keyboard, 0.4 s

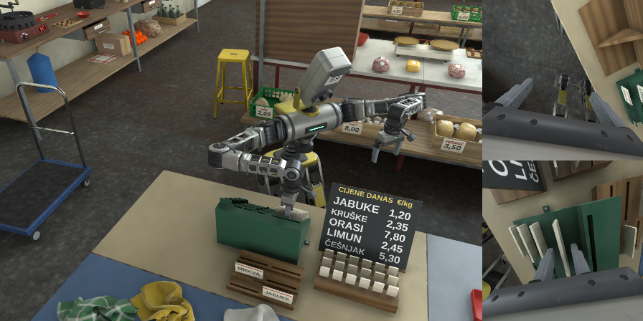R 184 1046 1085, 0 100 -1, -35 -1 -94, 32. L 607 938 1314, 0 100 0, -90 0 -44, 110. Base. Camera 1235, 0 59 81, 100 0 0

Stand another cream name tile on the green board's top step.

R> r21
